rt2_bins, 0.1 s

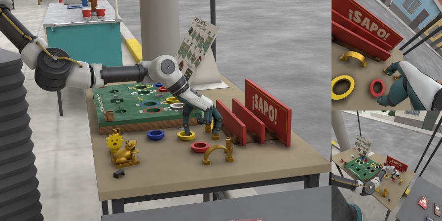R 433 -663 70, 0 0 -100, 71 -71 0, 67, tips 15 6 124, 24 88 125, 6 88 125, -10 40 66, -22 39 59. Base. Camera -555 -1677 600, 61 73 -31, 76 -65 -4

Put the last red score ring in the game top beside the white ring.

0 128 128 128 128 128 128 77 128 128 128 128 128 128 128 128 128 128 128 128 128 128 128 128 128 128
